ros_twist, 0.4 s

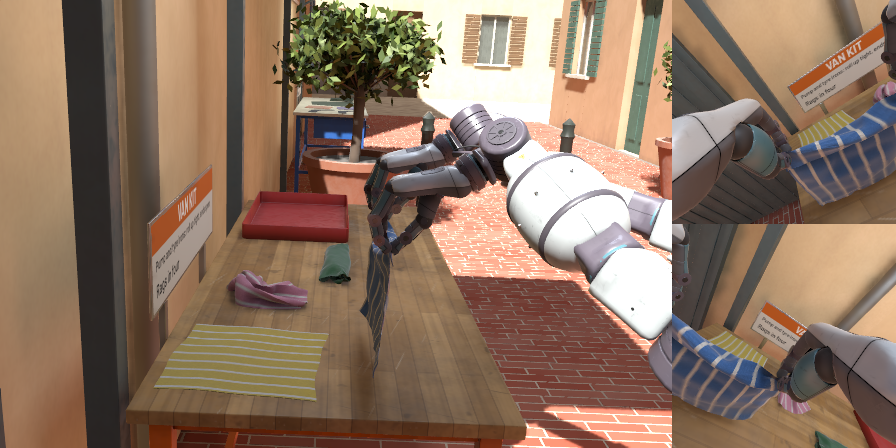R 856 -150 1127, 31 0 -95, 95 1 31, 0, tips 20 52 152, 28 68 154, 6 66 153. L 857 92 1129, 31 1 -95, -95 0 -31, 0, tips 21 -52 151, 30 -70 154, 6 -69 152. Base. Camera 963 1219 1459, -1 -97 -26, -100 -1 4

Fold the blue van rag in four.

right_twist: {linear: {x: 0.000, y: 0.000, z: 0.003}, angular: {x: 0.00, y: 0.00, z: 0.00}}
right_gripper: {position: 0.000}
right_thumb: {thumb_x: 0.000, thumb_y: 0.000, thumb_z: 0.000}
right_index: {index_x: 0.000, index_y: 0.000, index_z: 0.000}
right_middle: {middle_x: 0.000, middle_y: 0.000, middle_z: 0.000}
left_twist: {linear: {x: -0.001, y: -0.004, z: 0.001}, angular: {x: 0.00, y: 0.00, z: 0.00}}
left_gripper: {position: 0.000}
left_thumb: {thumb_x: 0.000, thumb_y: 0.000, thumb_z: 0.000}
left_index: {index_x: 0.000, index_y: 0.000, index_z: 0.000}
left_middle: {middle_x: 0.000, middle_y: 0.000, middle_z: 0.000}
cmd_vel: {linear: {x: 0.000, y: 0.000}, angular: {z: 0.000}}
